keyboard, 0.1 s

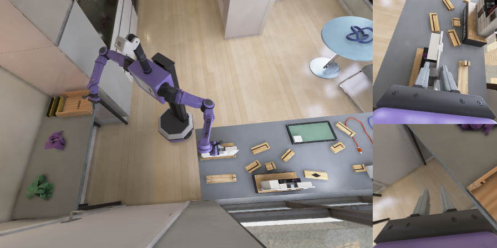R -982 1209 698, -24 75 -62, -93 0 37, 28. L 150 1139 257, 63 77 4, 7 0 -100, 29. Base. Camera 1347, -9 92 38, 100 9 0

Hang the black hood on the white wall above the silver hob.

L> f2 x29
